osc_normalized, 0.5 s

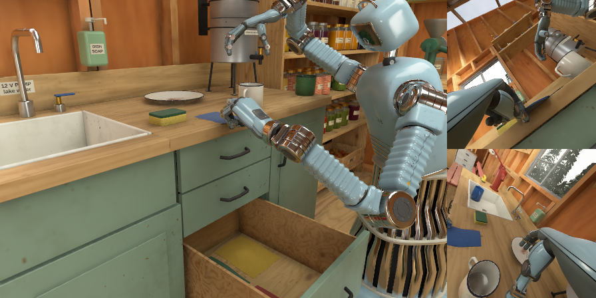R 589 -136 1073, 0 0 -100, 100 0 0, 108, tips 16 23 126, 25 155 127, 7 155 127, -11 156 122, -28 156 103. L 664 144 890, 50 -59 -64, -41 48 -77, 0, tips 18 -76 127, 17 -103 128, 6 -67 82, -9 -63 72, -20 -61 63. Camera 708 1047 1113, -3 -95 -32, -100 3 0

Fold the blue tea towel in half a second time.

[0.000, 0.000, 0.000, 0.000, 0.000, 0.000, -1.00, 0.000, 0.000, 0.000, 0.000, 0.000, 0.000, 0.000, 0.000, 0.000, 0.000, 0.000, 0.000, 0.000, 0.000, 0.000, -0.007, 0.010, 0.027, 0.000, 0.000, 0.000, 1.00, 0.003, 0.013, -0.003, 0.006, 0.033, 0.002, 0.000, 0.000, 0.000, 0.000, 0.000, 0.000, 0.000, 0.000, 0.000]
